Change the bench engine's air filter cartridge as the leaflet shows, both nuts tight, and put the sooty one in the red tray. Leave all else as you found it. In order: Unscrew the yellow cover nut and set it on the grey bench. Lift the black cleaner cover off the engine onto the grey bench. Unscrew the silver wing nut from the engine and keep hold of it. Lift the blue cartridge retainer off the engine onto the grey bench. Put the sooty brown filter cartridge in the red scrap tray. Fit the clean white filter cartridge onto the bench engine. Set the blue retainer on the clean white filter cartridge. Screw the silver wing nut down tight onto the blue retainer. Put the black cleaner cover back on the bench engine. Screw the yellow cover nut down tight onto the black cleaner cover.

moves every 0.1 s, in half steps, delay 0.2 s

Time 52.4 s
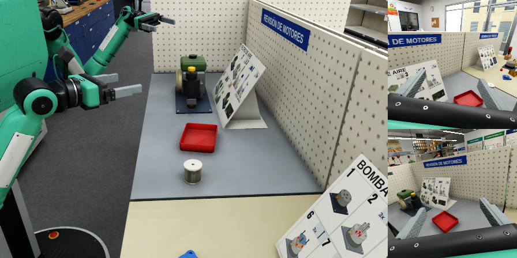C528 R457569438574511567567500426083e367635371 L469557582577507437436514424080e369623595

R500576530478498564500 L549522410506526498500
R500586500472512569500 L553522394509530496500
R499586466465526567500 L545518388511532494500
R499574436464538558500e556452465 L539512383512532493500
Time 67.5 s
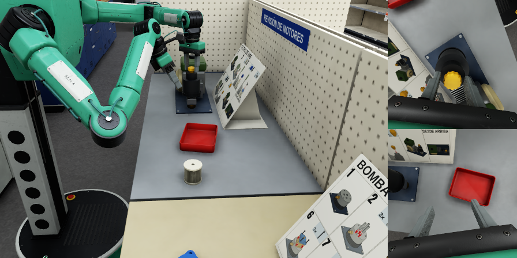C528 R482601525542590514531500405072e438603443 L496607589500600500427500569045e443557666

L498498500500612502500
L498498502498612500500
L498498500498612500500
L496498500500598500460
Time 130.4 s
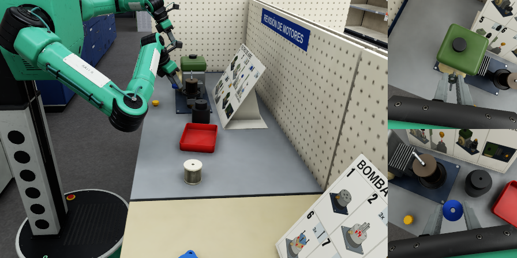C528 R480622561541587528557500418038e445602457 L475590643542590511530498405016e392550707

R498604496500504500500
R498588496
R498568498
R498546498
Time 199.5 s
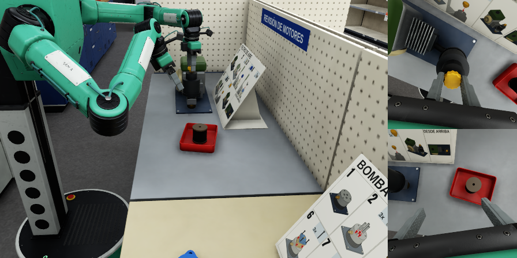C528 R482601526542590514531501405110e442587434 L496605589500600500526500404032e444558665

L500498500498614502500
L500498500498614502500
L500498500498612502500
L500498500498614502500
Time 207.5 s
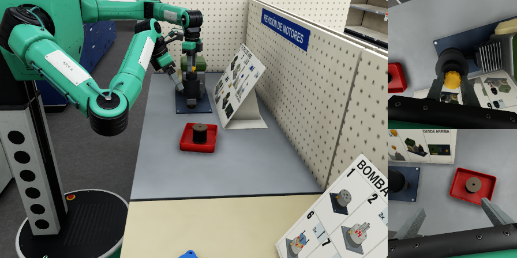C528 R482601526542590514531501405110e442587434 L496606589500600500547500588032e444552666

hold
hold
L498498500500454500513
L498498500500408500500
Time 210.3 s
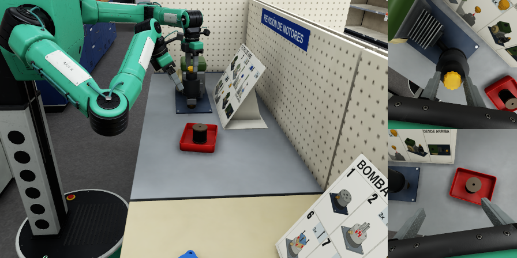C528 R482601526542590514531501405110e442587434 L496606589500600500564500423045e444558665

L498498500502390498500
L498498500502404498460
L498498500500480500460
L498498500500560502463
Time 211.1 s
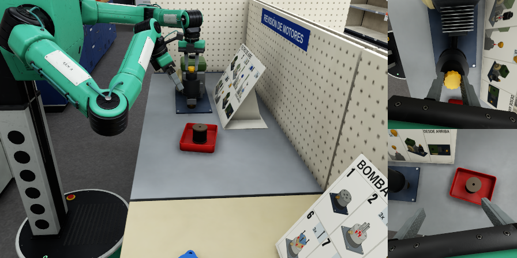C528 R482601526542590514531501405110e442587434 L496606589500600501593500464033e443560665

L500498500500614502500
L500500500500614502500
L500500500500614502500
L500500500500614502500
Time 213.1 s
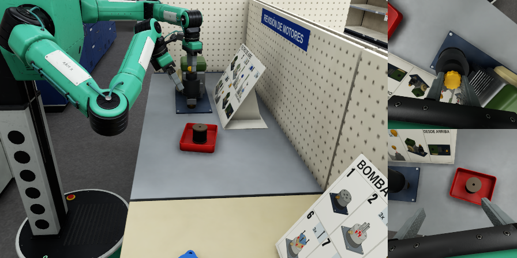C528 R482601526542590514531501405110e442587434 L496606589501600500467500595033e444553666

L498500500500612502500
L498500500500604502500
L498500500500566500500
L498500500500526500500
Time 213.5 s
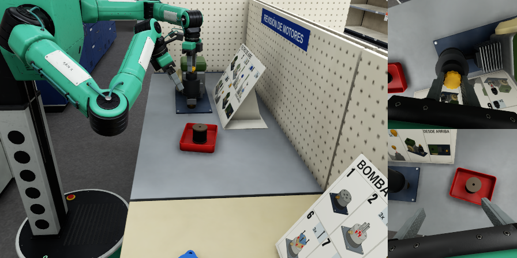C528 R482601526542590514531501405110e442587434 L496606589500600500555500584032e444553666

hold
hold
L498500500500454500513
L498500500500408500500
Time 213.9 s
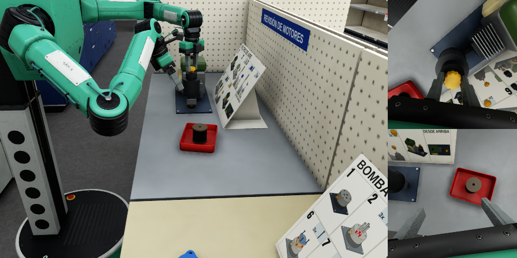C528 R482601526542590514531501405110e442587434 L496606589500600500571500570032e444553666

L498498500502388500500e502500496
L498496502502388498500
L498496500500388498500
L498498500500388498500
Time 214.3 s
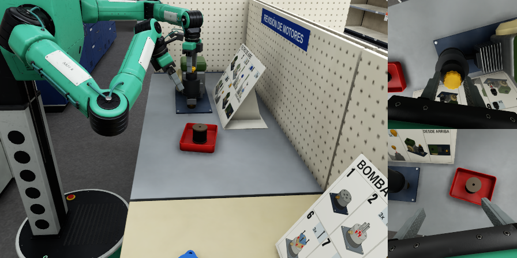C528 R483601526542590514531501405110e442587434 L496606589500600501516500599045e444553666

L498500502500388500500
L498500500500388498500
L498498500500388498500
L496496500502388498500
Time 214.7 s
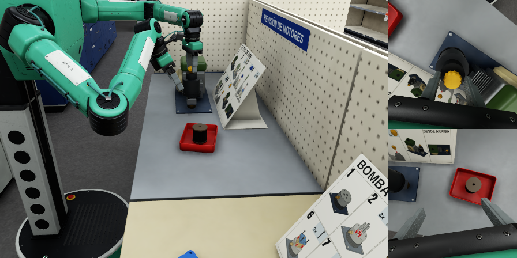C528 R482601526542590514531501405110e442587434 L496606589500600500439500579045e444554666

L496498500502388500500e502502496
L498498500500388498500
L498498500500388498500
L498498500500388498500
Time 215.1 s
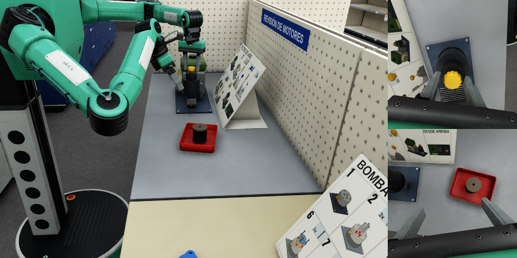C528 R482601526542590514531501405110e442587434 L496606589499600501400499510045e444555666

L498498500500386498500
L498498500502388498500
L496498500502388500500
L498498500500388498500e502504496
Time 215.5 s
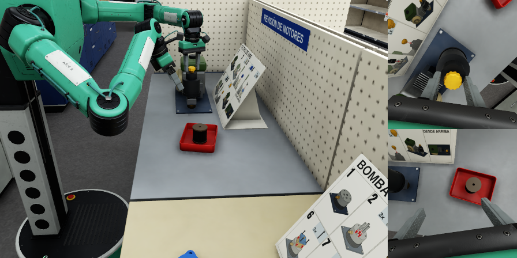C528 R483601526542590514531501405110e442587434 L496606589500600500425500433045e444556665

L498500500500388498500
L498498502500388498500
L498498500500390498500
L498498500502388498500
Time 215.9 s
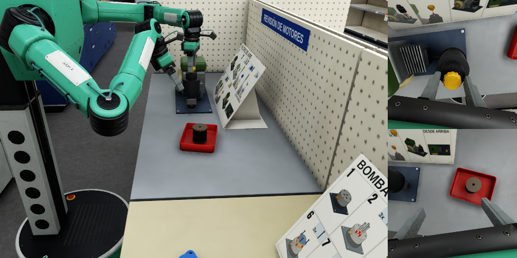C528 R483601526542590514531501405110e442587434 L496606589500600500488500401045e444557665

L496498500502388500500
L498498500500388500500
L498498500500388498500e502502496
L498498500500390498500
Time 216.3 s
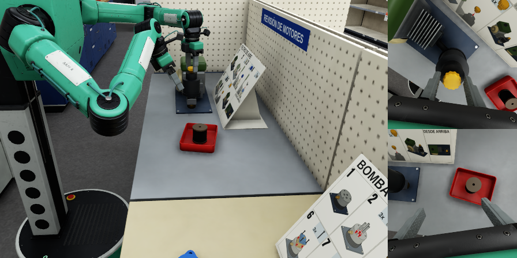C528 R483601526542590514531501405110e442587434 L496606589500600501564500423045e444559665

L498498500500388498500
L496500500500402500460
L498498500500480500460
L498498502500562502463
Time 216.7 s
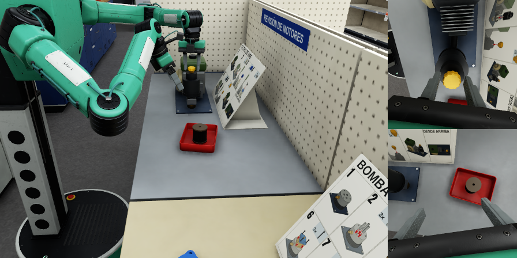C528 R482601526542590514531501405110e442587434 L496606589500600500600500503045e443561665

L500498502500604502500
L500498502500612500500
L500498502500614502500
L500498502500614502500
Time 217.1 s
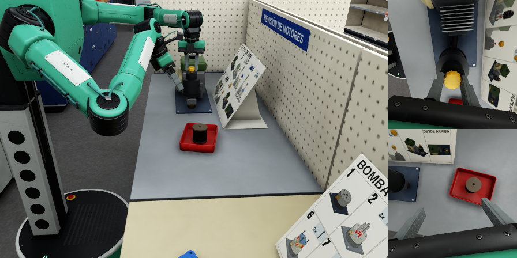C528 R482601526542590514531501405110e442587434 L496606589500600500593500463032e443560665

L500498502500614502500
L500498500500614502500
L500498500500614502500
L500498500500612502500
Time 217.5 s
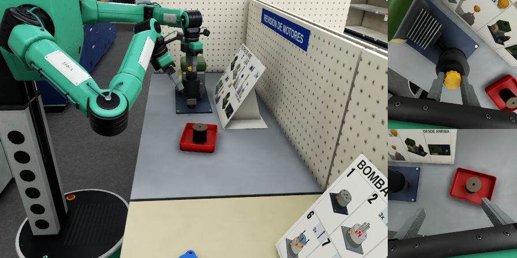C528 R482601526542590514531501405110e442587434 L496606589501600500536500407032e443558665

L500498500500614502500
L500498500500614502500
L500498500500614502500
L500498500500614502500
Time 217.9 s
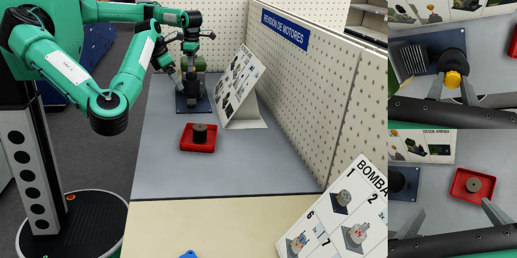C528 R482601526542590514531501405110e442587434 L496606589500600500466500406032e443557666

L500498500500614502500e502488498
L500498498498614502500
L500498498498614502500
L500498498498614504500
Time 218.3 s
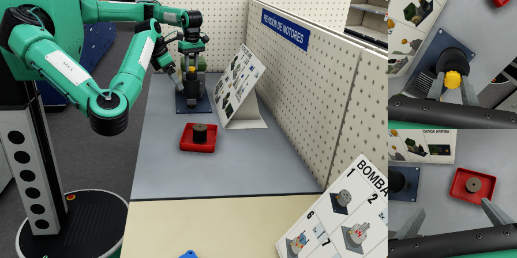C528 R482601526542590514531501405110e442587434 L496606589501600501408501460032e444555666

L500498498500614504500
L498498498500614504500
L498498500500614504500
L498498500500614504500
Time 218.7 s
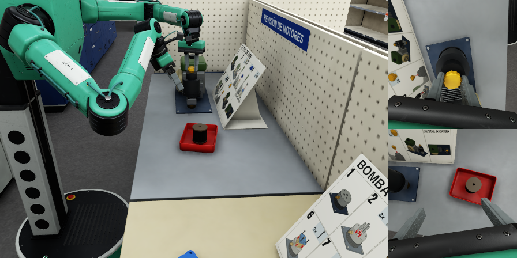C528 R482601526542590514531501405110e442587434 L496606589501600500408501540032e444554666

L498498500500614504500
L498498500500614504500
L498498500500614502500
L498498500500612502500
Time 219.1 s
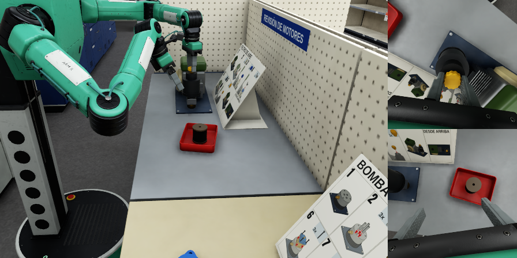C528 R482601526542590514531501405110e442587434 L496606589501600500467500594032e444554666

L498498500500612502500
L498498500500604502500
L498498500500566502500
L498498502500526500500
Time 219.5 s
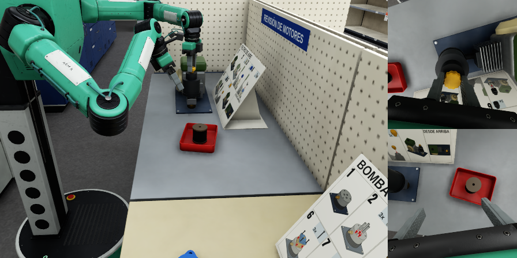C528 R482601526542590514531501405110e442587434 L496606589500600500547500588032e444553666

hold
hold
L498498502500454500513
L498498502502408500500e504496494
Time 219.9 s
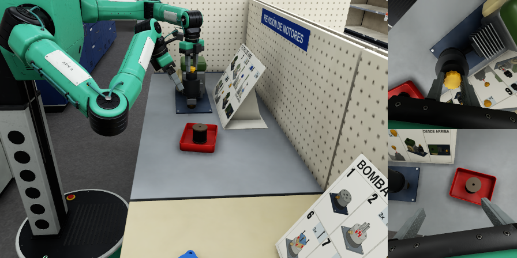C528 R483601526542590514531501405110e442587434 L496606589500600500571500571032e444553666

L498500500502388500500
L498498498500388498500
L496498498500388498500
L496498500500388498500
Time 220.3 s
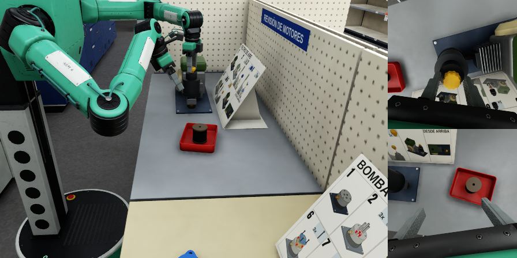C528 R483601526542590514531501405110e442588434 L497606589500600501526499597045e444552666

L498498502500388498500
L498498502500388498500
L498498500500388500500
L498498500500388500500
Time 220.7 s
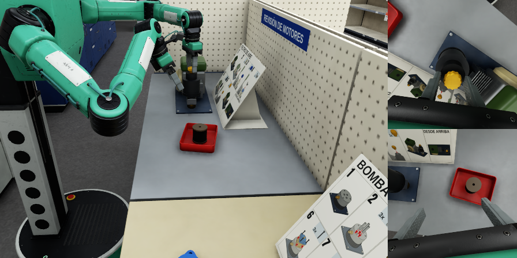C528 R482601526542590514531501405110e442587434 L496606589500600500439500579045e444554666

L498498500502390498500
L498498500502388498500
L496498500500388498500
L496498500500388498500e502502496
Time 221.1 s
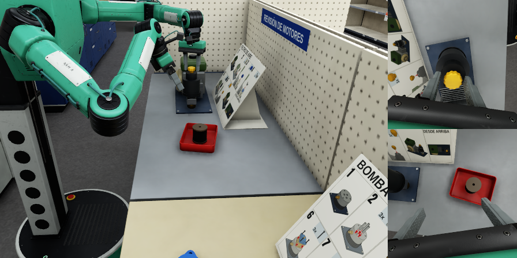C528 R483601526542590514531501405110e442587434 L497606589500600500402500520045e444555666

L498498500500388498500
L498498500500388498500
L498500500500388500500
L498498500502388500500
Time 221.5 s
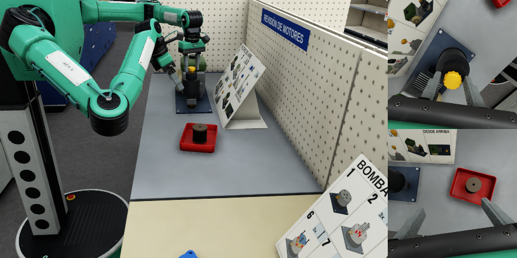C528 R482601526542590514531501405110e442587434 L496606589500600500419500442045e444555666

L498498500502388498500
L498498500502388498500
L496498500500388498500
L498498500500388498500
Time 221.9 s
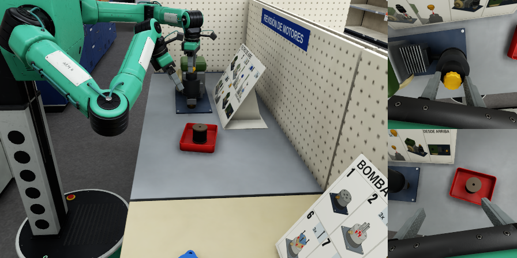C528 R483601526542590514531501405110e442587434 L497606589500600500487500401045e444557665

L498498502500388498500e502502496
L498498500502388500500
L496498500502390500500
L498498500500390498500
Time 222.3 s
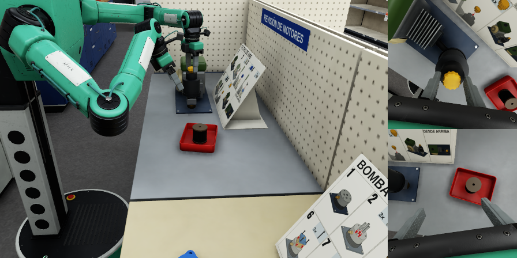C528 R482601526542590514531501405110e442587434 L497606589500600500564500423045e443559665

L498498500500388498500
L498498500500402500460
L498498500500478500460
L498500502500560500465
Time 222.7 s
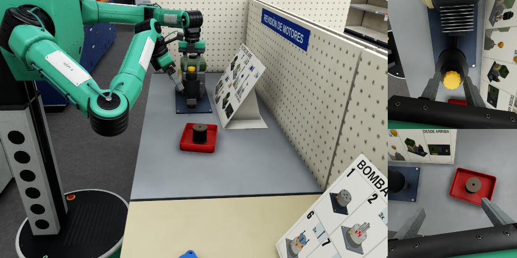C528 R483601526542590514531501405110e442587434 L496606589500600500600500494045e443560665

L500500502500602500500
L500500502500612500500
L500500500498612500500
L500500500498612502500
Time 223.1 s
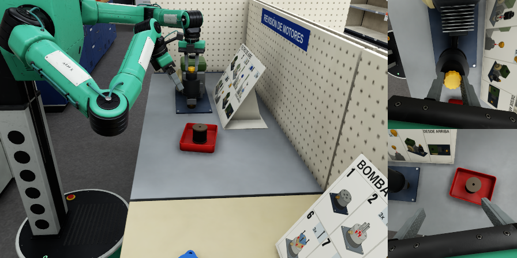C528 R482601526542590514531501405110e442587434 L496606589500600500593500464032e444560665

L500500500500612502500
L500500500500612502500
L500500500500610502500
L500500500500612502500
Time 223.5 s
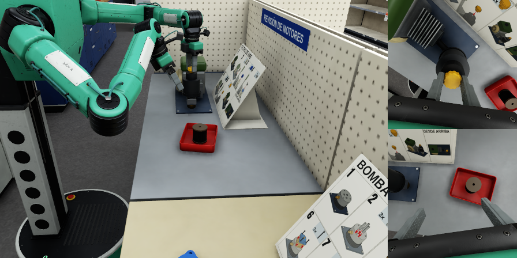C528 R482601526542590514531501405110e442587434 L496606589500600500547500412032e444559665

L500500500498614500500e500488502
L500500500498612500500
L500500500498610502500
L500500500498612502500
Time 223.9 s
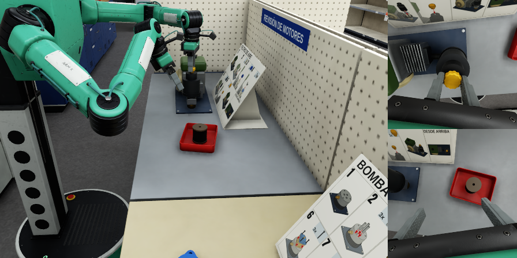C528 R482601526542590514531501405110e442587434 L496606589500600501469501405032e444557665

L500500500498612502500
L500500500498612504500
L500500498498612504500
L500500498498612504500
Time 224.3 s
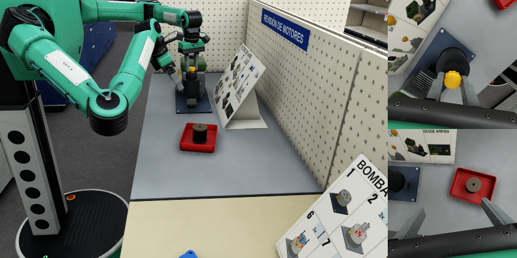C528 R482601526542590514531501405110e442587434 L496606589501600501410501456032e444555666

L500500498500612504500
L498500500500612504500
L498500500500612504500
L498500500500612504500
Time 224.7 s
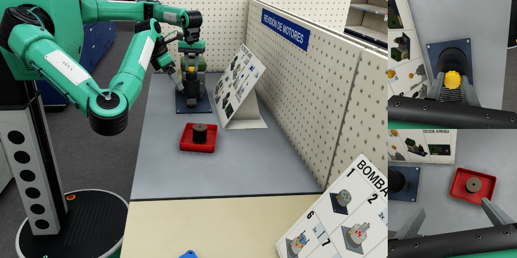C528 R482601526542590514531501405110e442587434 L496606589501600500410501544032e444554666

L498500500500614502500
L498500500500606502500
L498500500500570502500
hold
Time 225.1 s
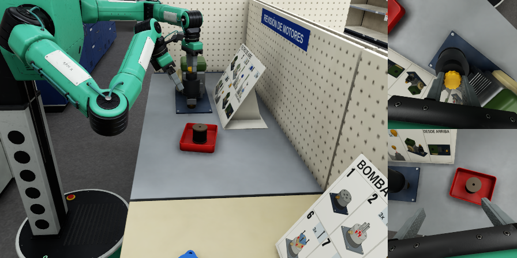C528 R482601526542590514531501405110e442587434 L496606589500600500458500591032e444554666

L498500500500508500500
hold
hold
L496498500500528500500
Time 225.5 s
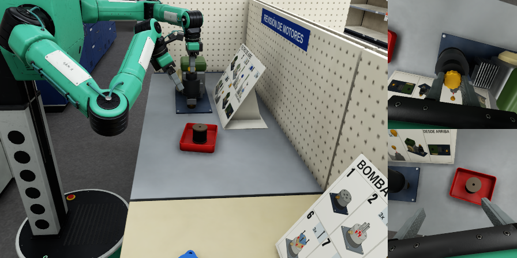C528 R482601526542590514531501405110e442587434 L497606589500600500487500599032e444554666

L496498500500552500500
L498498500500562500500
L498498500500566500500
L498498500500566500500
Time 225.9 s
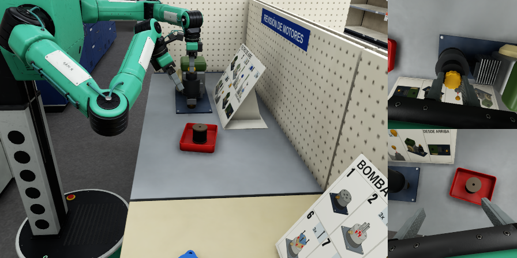C528 R483601526542590514531501405110e442587434 L496606589500600500504500600032e444553666

L498498502500568500500
L498498502500566500500
L498498502500560500500e504494494
L498498502500538500500
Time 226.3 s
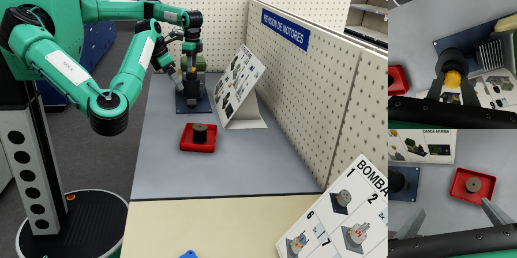C528 R483601526542590514531501405110e442587434 L496606589500600500553500585033e444553666

L498498502500518500500
hold
hold
L498498502502506500538
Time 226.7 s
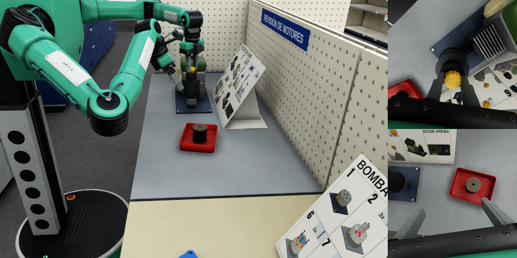C528 R482601525542590514531501405110e442587434 L496606589500600500569500573032e444552666

hold
L498498502500504500500
hold
L496494500
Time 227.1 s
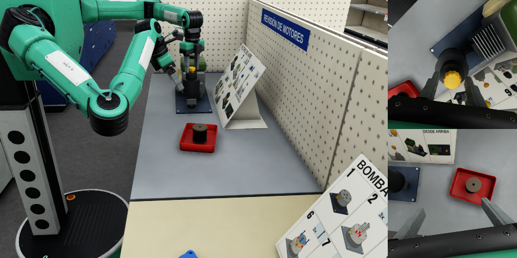C528 R483601526542590514531501405110e442587434 L497606589500600501570500571069e444552666

L498474500
L498448502500496496500
L495428510503486490500
L491420524503478484540
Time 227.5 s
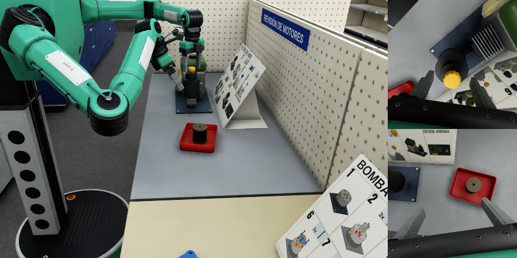C528 R483601526542590514531501405110e442587434 L496605589500600500571500571070e444551666

L481438549503472480500
L472462571503472478500
L463484586501472478500
L459494596499474480500
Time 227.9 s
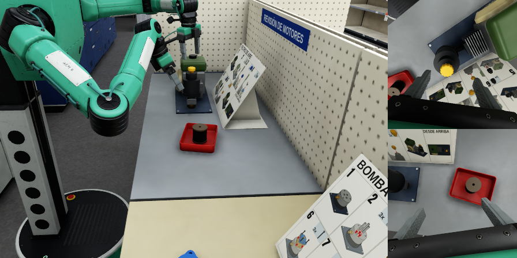C528 R482601525542590514531501405110e442587434 L494590596512599503557490582104e437544675

L457502598499474480500
L457502598499474480500
L457502596499474480500e406504569
L459502596497474480500e400506565
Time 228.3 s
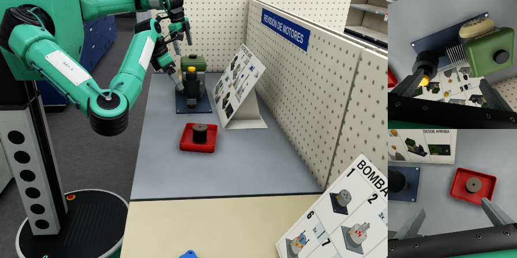C528 R482601526542590514531501405110e442587434 L486589616527596507538483591110e419545693

L461502586497478482500e403508555
L466500576497480484500e409504545
L473502557497486488500
L484498535498490492500
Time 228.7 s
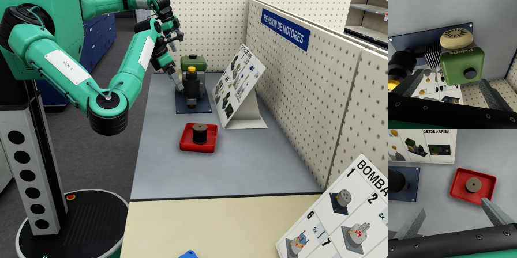C528 R482601526542590514531501405110e442587434 L479589634537592510521481596110e403546703

L491498516
hold
L498498498500500500500
hold
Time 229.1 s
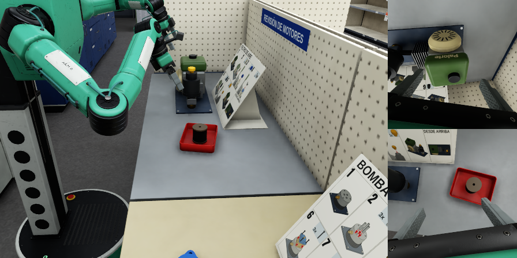C528 R482601526542590514531500405110e442587434 L475589643543590512512482598110e392546707

hold
hold
hold
hold
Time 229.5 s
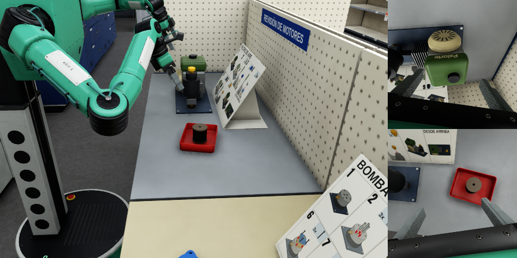C528 R482601526542590514531500405110e442587434 L475589643543590512512482598110e392546707

hold
hold
hold
hold
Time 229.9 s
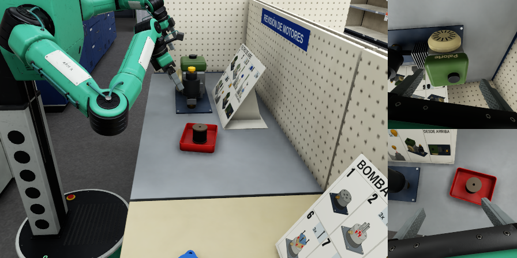C528 R482601526542590514531500405110e442587434 L475589643542590512512482598110e392546707

done
